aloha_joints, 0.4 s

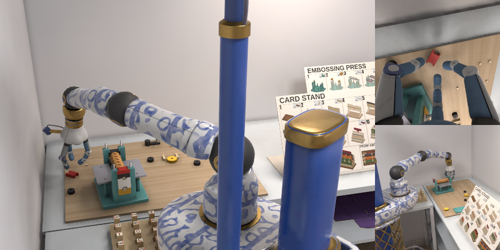R joints -15 78 -44 39 48 64 60, 749 22 70, 17 1 -99, 29 -96 4, 37, tips 0 -38 147, 18 10 147, -18 10 147. Torso joints 578. Base. Camera -630 857 935, 63 -65 -43, -72 -70 -1
[-0.263, 1.358, -0.773, 0.687, 0.844, 1.121, 1.041, 0.26, 0.000, -0.038, 0.147, 0.018, 0.010, 0.147, -0.018, 0.010, 0.147, 0.578, 0.000, 0.000, 0.000]

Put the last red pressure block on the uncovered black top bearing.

[-0.255, 1.382, -0.767, 0.668, 0.845, 1.110, 1.047, 0.26, 0.000, -0.037, 0.147, 0.018, 0.010, 0.147, -0.019, 0.011, 0.147, 0.578, 0.000, 0.000, 0.000]
